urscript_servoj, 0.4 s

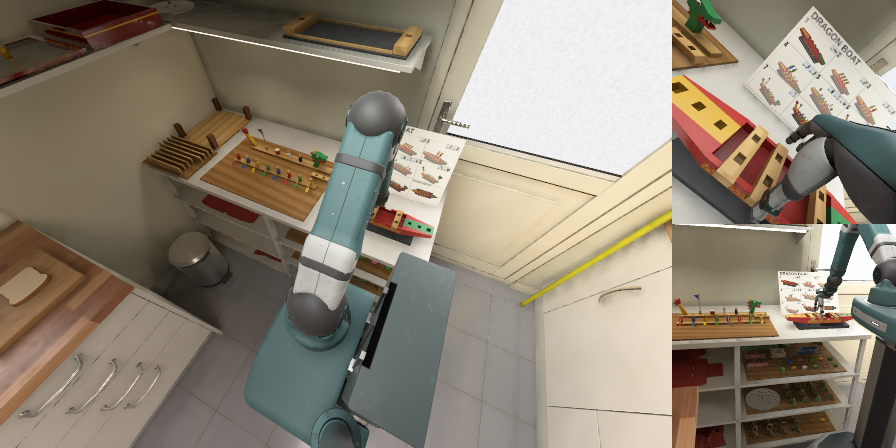R joints 89 42 119 -18 1, 86 -517 907, 1 0 -100, 0 -100 0, 66, tips 15 -7 125, 15 103 124, 7 45 63. Torso joints 730. Base. Head -65 55. Camera -30 107 1670, 24 -52 -82, -91 -42 0
servoj([1.5512, 0.7355, 2.0821, -0.3208, 0.0195])
rq_move(81)
set_thumb([0.015, -0.007, 0.125])
set_index([0.015, 0.103, 0.124])
set_middle([0.007, 0.045, 0.063])
set_torso([0.730])
set_base([0.000, 0.000, 0.0000])
set_head([-1.1343, 0.9612])

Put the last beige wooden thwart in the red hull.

servoj([1.5447, 0.6935, 2.0871, -0.2803, 0.0295])
rq_move(77)
set_thumb([0.015, -0.009, 0.124])
set_index([0.015, 0.102, 0.124])
set_middle([0.007, 0.044, 0.073])
set_base([0.000, 0.000, 0.0005])
